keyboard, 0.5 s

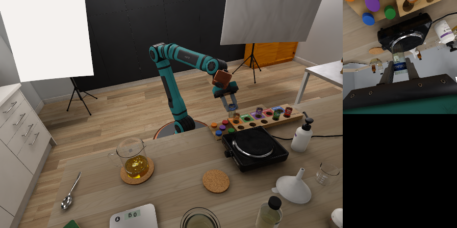R 227 520 719, 18 60 -78, 98 -8 17, 31. Base. Camera 1603, -7 59 81, 99 12 0

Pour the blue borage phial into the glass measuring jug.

> d111 f9 w48 k1 q2 j4 x31
